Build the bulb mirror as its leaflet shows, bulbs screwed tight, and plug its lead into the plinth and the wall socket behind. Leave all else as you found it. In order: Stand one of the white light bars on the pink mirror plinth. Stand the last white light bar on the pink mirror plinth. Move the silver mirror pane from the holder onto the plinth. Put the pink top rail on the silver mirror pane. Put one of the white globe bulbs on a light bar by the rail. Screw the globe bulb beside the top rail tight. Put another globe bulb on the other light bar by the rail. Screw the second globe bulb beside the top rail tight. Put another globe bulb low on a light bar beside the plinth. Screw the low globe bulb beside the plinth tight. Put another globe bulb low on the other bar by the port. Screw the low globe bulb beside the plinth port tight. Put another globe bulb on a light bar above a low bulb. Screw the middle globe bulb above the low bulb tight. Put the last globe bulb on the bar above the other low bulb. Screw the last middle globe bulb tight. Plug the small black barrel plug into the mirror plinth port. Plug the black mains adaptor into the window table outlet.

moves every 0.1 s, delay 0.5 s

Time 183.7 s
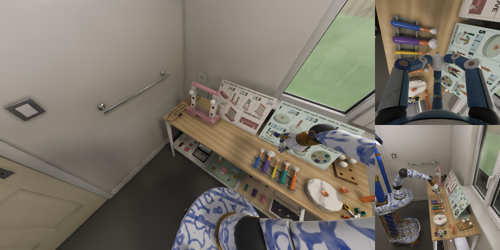C550 R629647339514591539578465552029t500479646i520512646m480511646e602552245 E522550

R466503525511496490500e454483556
R466505529511497487500e465496551
R465509532511498485500e471505552
R460512537511499484500e474514556
R457515541511500481500e474523561
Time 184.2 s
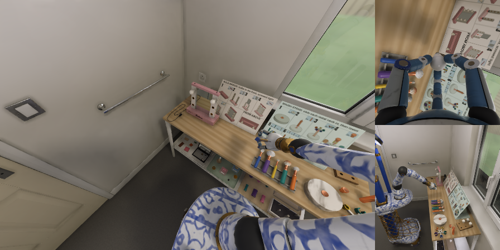C550 R604649351502574568562446557029t500479646i520512646m480511646e594545252 E522550

R457517542510502481500
R457519543510503481500
R458520543510504481500
R458521543509505481500
R458523543509507481500i486494494m513493494
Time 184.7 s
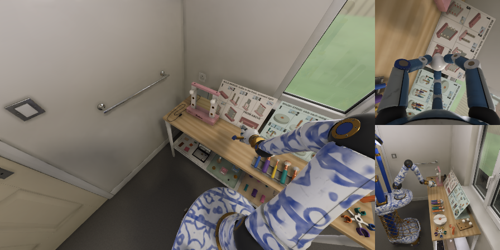C550 R585653369512556582543423546029t500479646i520512646m480511646e575544282 E522550

R459524541508508482500
R461525538507508484500
R466523533506508486500e463560519
R471522527505508488500
R475520522504508490500
